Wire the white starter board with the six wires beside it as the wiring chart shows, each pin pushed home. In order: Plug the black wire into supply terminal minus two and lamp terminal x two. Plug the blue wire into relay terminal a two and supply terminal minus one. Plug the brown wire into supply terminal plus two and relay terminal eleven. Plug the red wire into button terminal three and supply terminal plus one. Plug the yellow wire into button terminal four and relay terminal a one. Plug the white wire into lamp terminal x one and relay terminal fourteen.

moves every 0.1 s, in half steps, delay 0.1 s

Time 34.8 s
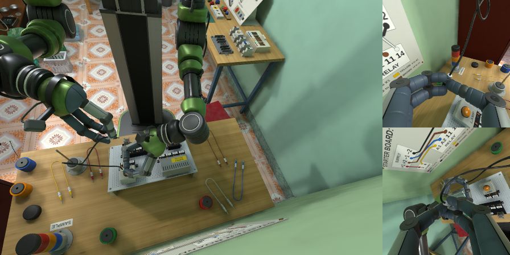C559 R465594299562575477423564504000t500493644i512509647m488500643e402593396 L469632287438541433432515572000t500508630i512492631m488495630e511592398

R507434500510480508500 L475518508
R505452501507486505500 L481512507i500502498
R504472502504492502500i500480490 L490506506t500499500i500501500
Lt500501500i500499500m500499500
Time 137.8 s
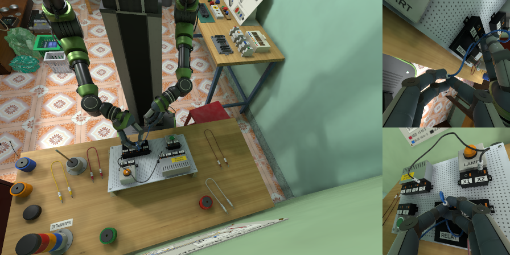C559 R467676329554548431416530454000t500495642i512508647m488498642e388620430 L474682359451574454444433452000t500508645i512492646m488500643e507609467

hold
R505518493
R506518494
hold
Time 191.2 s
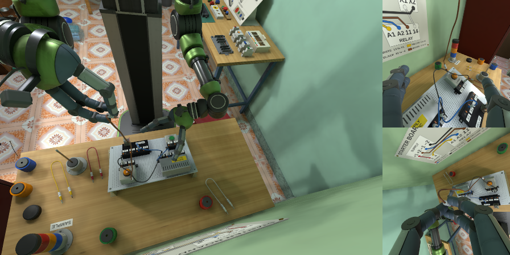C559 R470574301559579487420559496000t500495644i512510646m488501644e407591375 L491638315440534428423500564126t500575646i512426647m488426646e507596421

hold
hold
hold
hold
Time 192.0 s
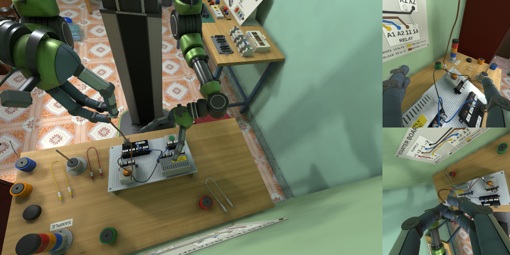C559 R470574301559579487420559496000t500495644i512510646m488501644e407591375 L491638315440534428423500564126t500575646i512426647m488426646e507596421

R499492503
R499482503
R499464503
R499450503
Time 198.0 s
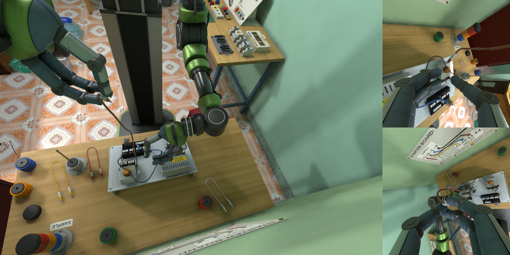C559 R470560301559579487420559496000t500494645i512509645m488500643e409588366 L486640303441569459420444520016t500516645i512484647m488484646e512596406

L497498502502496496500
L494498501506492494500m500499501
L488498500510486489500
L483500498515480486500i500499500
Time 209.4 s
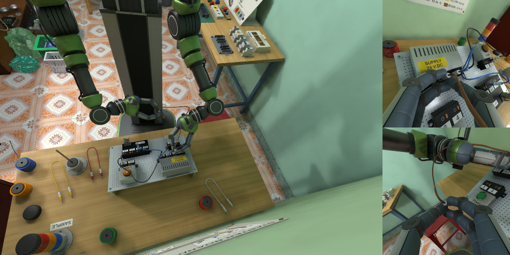C559 R485666366595530502492532406000t500494645i512510646m488500643e401596404 L507670324464549421407479529000t500507643i512493646m488503642e506596422

L500504500
hold
hold
L503506498
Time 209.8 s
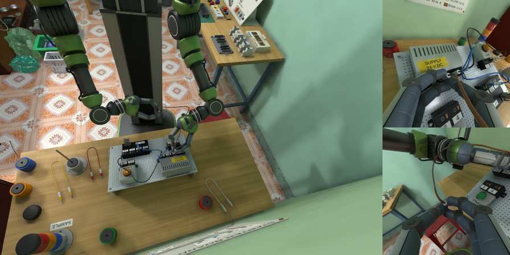C559 R485666367595530502492532406000t500494645i512510646m488500643e401596404 L507670324464549421407479529000t500507643i512493646m488503642e506596422

L505508497
L505510497
L504510495
L502510496
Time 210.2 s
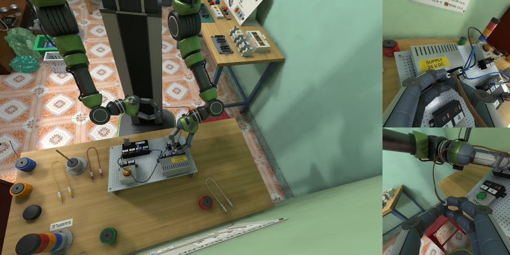C559 R485666367595530502492532406000t500494645i512510646m488500643e401596404 L507671324464549421407479529000t500507643i512493646m488503642e506596421

hold
hold
hold
L501506495
L500508493
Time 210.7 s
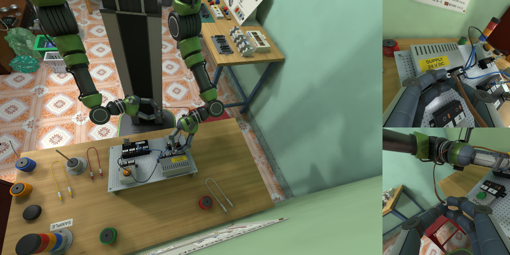C559 R485666367595530502492532406000t500494645i512510646m488500643e401596404 L507671324464549421407479529000t500507643i512493646m488503642e507596420

L502510492
hold
L502510492
hold
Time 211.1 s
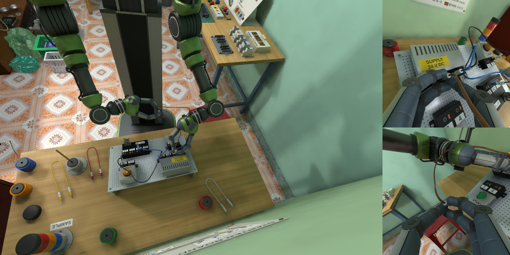C559 R485666367595530502492532405000t500494645i512510646m488500643e401596404 L507671323464549421407479530000t500507643i512493645m488503642e507596420

hold
L501502497t500481490i500522487m500511493
L503498501t500493497i500508496m500504498
L503496501t500501500i500499500m500499500
R499500498 L504496502t500502500i500498500m500498500
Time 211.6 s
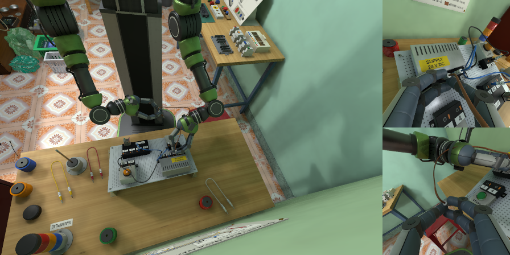C559 R485666367595530502492532406000t500494645i512510646m488500643e401596404 L507671323464550421407479529000t500508644i512493645m488503642e507596420

R492496493499504498500 L507494512t500503500i500497500m500497500
R481492483497508499500 L512490525t500503500i500496500m500496500
R462486467497516499500 L524482549t500506500i500494500m500488502
R447482452497524502500 L532476567t500507501i500495501m500486503
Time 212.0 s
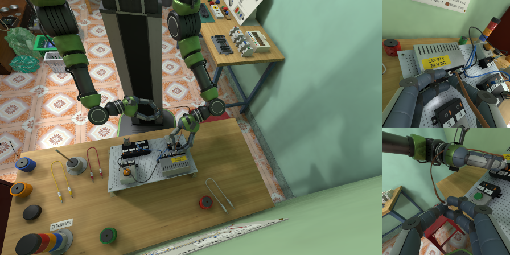C559 R483666364596529499490531406000t500494645i512510646m488500643e400596405 L509670325464550421407479529001t500512644i512489645m488499643e506596422

R443482445499534505500 L533474573t500504501i500496501m500488503
R447488450498540508500 L531476565t500501501m500492502
R458494452502542511500 L522482550
R465498456504542514500 L515488533
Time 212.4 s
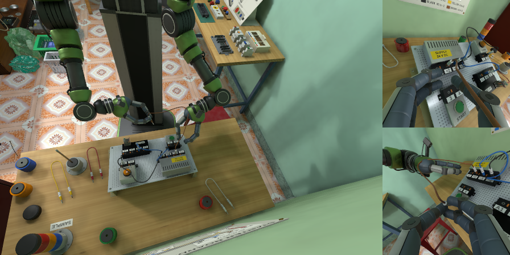C559 R474663355593532482472530409000t500494645i512510646m488500643e398596412 L515666336464550421407479529015t500517645i512485646m488486646e500595425

R467496452506542515500 L508492518
R464490447507542517500 Lm500499501
R458484439509542516500
R453480435509542516500
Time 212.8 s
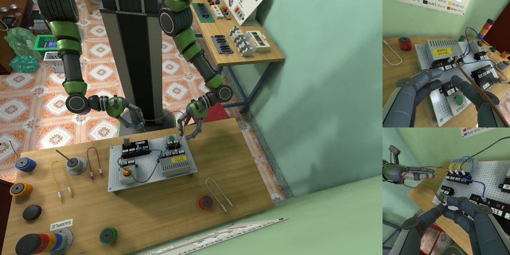C559 R468663347583541462449529419000t500494645i512510646m488500643e396595421 L516665339464550421407479529015t500517645i512485646m488484646e498595426

R454484437509538516500
R460492440508534514500
R473510449506526510500
R483524459505518509500
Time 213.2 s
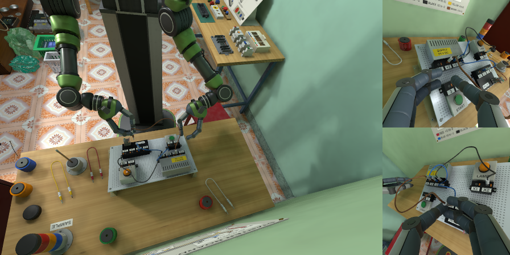C559 R461661336570550449431528434000t500494645i512510646m488500643e396594426 L516665339464550421407479529015t500517645i512485646m488484647e498595426

R492530470503512505500
R496526481
hold
hold
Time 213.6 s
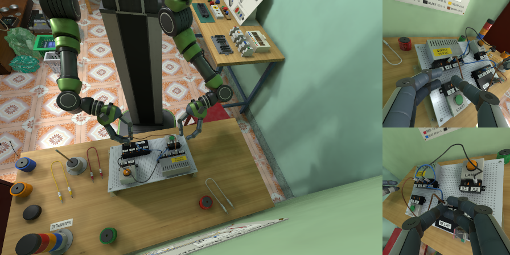C559 R459665331565553445426528439000t500494645i512510646m488500643e397594423 L516665339464550421407479529015t500517645i512485646m488484647e498595426

hold
R499500503
hold
hold
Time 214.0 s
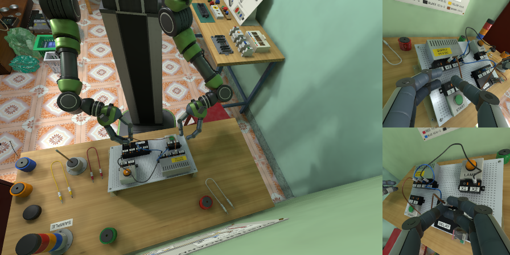C559 R459666331564553445426527439000t500494645i512510646m488500643e397595422 L516665339464550421407479529015t500517645i512485646m488484647e498595426

L494494506503504501500
L484488509505510501500
L465478516511520503500
L445470521515528505500
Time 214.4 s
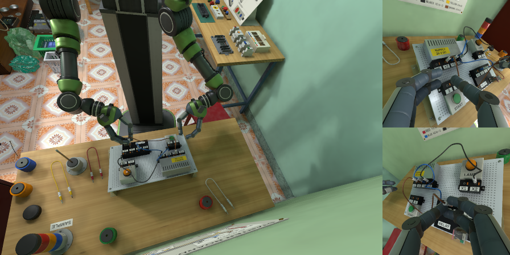C559 R459666331564553445426527439000t500494645i512510646m488500643e397595422 L515664340462551423408478532015t500517645i512485646m488484647e497595426

L417466525516536507500
L396470528517540509500
L383486538513542511500
L379504547510540513500
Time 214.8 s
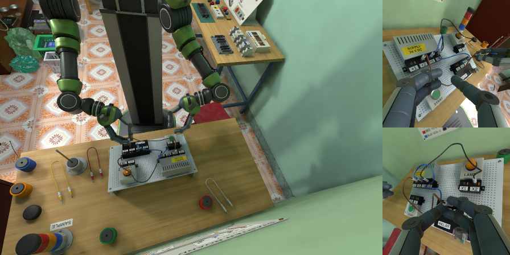C559 R459666331564553445426527439000t500494645i512510646m488500643e397595422 L501660344446556437416472547015t500517645i512485646m488484647e497594430

L386530559505538513500
L397550565498532513500
L406572562488526507500
L413586549479520503500
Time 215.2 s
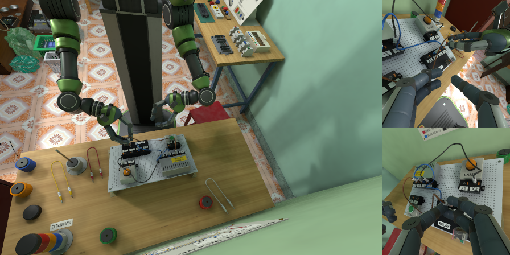C559 R459666331564553445426527439000t500494645i512510646m488500643e397595422 L482664354431553451430465562015t500517645i512485646m488484647e500594434

L426586524471510494500
L442578499468504489500
L459560482470498485500
L473546474477496484500
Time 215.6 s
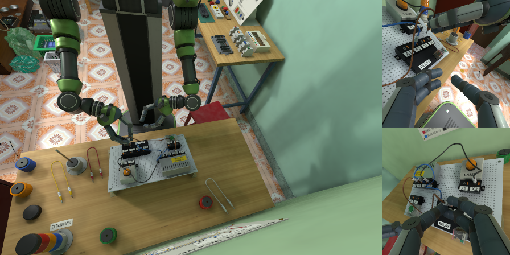C559 R459666331564553445426527439000t500494645i512510646m488500643e397595422 L470678358429547447433478571015t500517645i512485646m488484647e504594433

L483528475483494487500
L490518483488496491500
hold
L498504497
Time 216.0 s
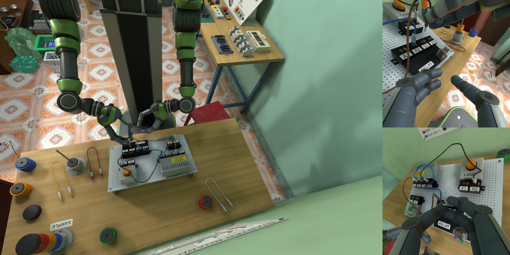C559 R459666331564553445426527439000t500494645i512510646m488500643e397595422 L467683354434546441430489571015t500517645i512485646m488484647e507595431

hold
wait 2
R502506499
R502514496498498501500
R503526494496498500500
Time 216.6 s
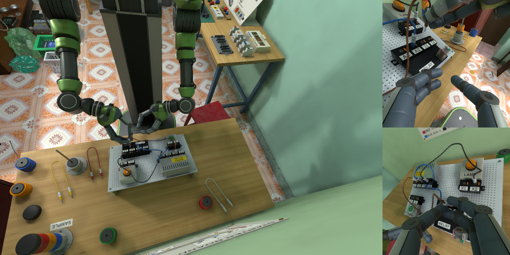C559 R459666331564553445426527439000t500494645i512510646m488500643e397595422 L467683353434546441430490571015t500517645i512485646m488484647e508595430

R504532491496496500500i500482491
R502530492
R500522493
R501512497
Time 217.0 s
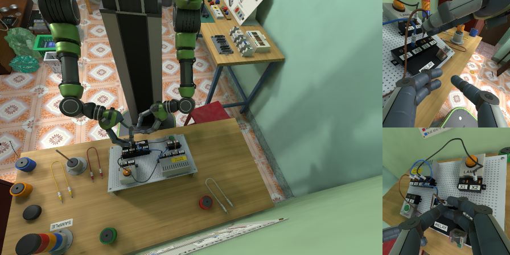C559 R460671329565552445427526437000t500494645i512510646m488500643e398595417 L467683353434546441430490571015t500517645i512485646m488484647e508595430

hold
hold
hold
hold
R500502500
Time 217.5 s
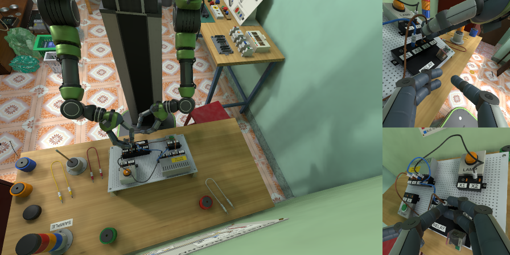C559 R460672329565552445427526437000t500494645i512510646m488500643e398596416 L467683353434546441430490571015t500517645i512485646m488484647e508595430

R500504500501502502500
R500504500
R500504500
R500504500
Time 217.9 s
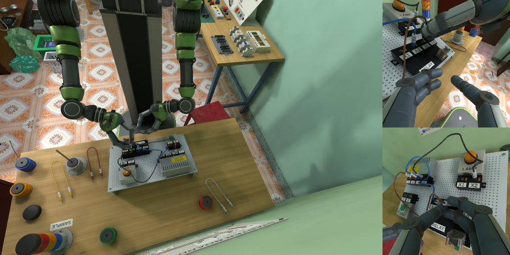C559 R460673328565553445426526438000t500494645i512510646m488500643e398596416 L467684353434546441430490571015t500517645i512485646m488484647e508595430

R500504500
R500504500
R500504500
R501504497
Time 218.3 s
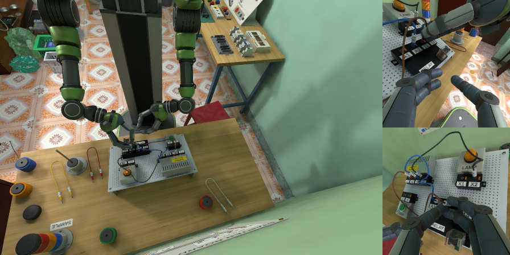C559 R460674328565553445426526438000t500494645i512510646m488500643e398596415 L467683353434546441430490571015t500517645i512485646m488484647e508595430

R501504497
R501504497
R499506498
hold
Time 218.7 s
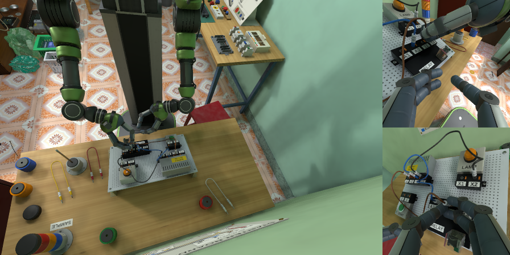C559 R460674328565553445426526438000t500494645i512510646m488500643e398596414 L467683353434546441430490571015t500517645i512485646m488484647e508595430

R500500500
hold
hold
hold
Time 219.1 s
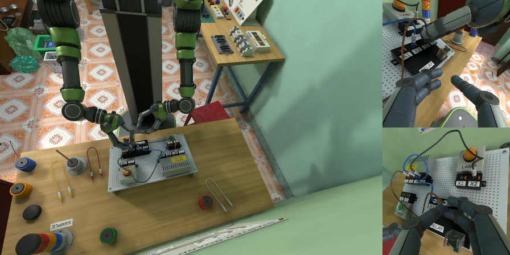C559 R460675328565553445426526438000t500494645i512510646m488500643e398596414 L467684353434546441430490571015t500517645i512485646m488484647e508595430

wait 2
R500502500
R502508499501500502500t500522487i500475486m500487492
R502512496t500526483i500472484m500484490
R502514496t500526483m500484490
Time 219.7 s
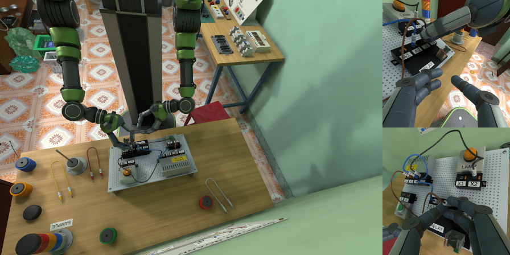C559 R460675328565553445426526438000t500495645i512510646m488500643e398596414 L467683353434546441430490571015t500517645i512485646m488484647e508595430

Rt500526484i500472483
R501510497
hold
hold
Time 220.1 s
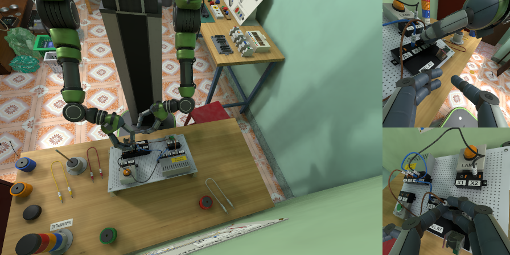C559 R460676328564553445426525438000t500495644i512509645m488498642e399596412 L467683353434546441430490571015t500517645i512485646m488484647e508595430

R501506497
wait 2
R501508495
R503510494
R504514491
hold
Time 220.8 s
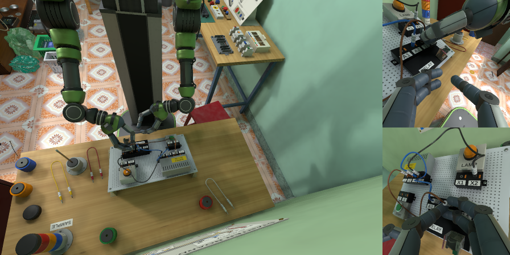C559 R460676327564553445426525438000t500495644i512509645m488498642e399596412 L467683353434546441430490571015t500517645i512485646m488484647e508595430

hold
hold
hold
hold
